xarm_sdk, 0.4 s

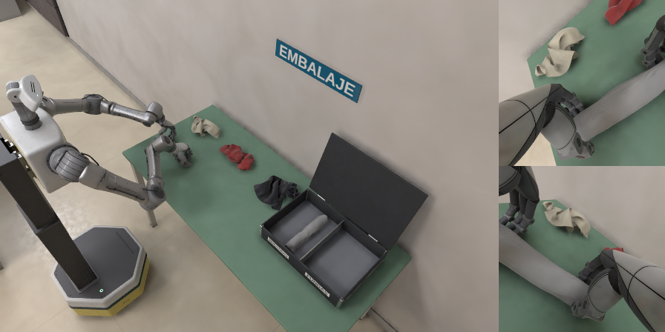R 658 -116 31, 3 0 -100, 100 -8 3, 33, tips 14 23 135, 26 70 135, 7 72 136, -12 67 131. L 673 75 37, -37 3 -93, -93 7 37, 58, tips 13 -14 134, 25 -88 135, 7 -88 135, -12 -88 131. Base. Camera -89 -1423 1603, 47 47 -75, 73 -69 2
right.set_servo_cartesian([657.9, -115.9, 31.4, 178.6, -0.1, 85.6])
right.set_gripper_position(268)
right.move_thumb(13.9, 22.5, 134.7)
right.move_index(25.6, 70.5, 135.5)
right.move_middle(6.6, 72.5, 135.8)
right.move_ring(-11.7, 66.8, 131.3)
left.set_servo_cartesian([673.0, 75.3, 37.5, 158.5, -0.1, -94.5])
left.set_gripper_position(473)
left.move_thumb(12.6, -13.8, 133.7)
left.move_index(25.0, -87.7, 135.3)
left.move_middle(6.5, -87.9, 135.1)
left.move_ring(-11.7, -87.9, 131.1)
base.move(0.0, 0.0, 0.0)

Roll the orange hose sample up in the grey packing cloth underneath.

right.set_servo_cartesian([661.7, -116.3, 33.3, 188.0, 0.1, 85.7])
right.set_gripper_position(147)
right.move_thumb(16.8, 49.9, 127.6)
right.move_index(23.8, 57.8, 131.6)
right.move_middle(6.2, 63.5, 132.7)
right.move_ring(-11.6, 64.2, 130.4)
left.set_servo_cartesian([673.8, 75.5, 35.3, 166.7, -0.4, -94.6])
left.set_gripper_position(472)
left.move_thumb(12.5, -13.6, 133.7)
left.move_index(25.0, -87.9, 135.3)
left.move_middle(6.4, -87.2, 135.0)
base.move(0.0, -0.1, 0.0)
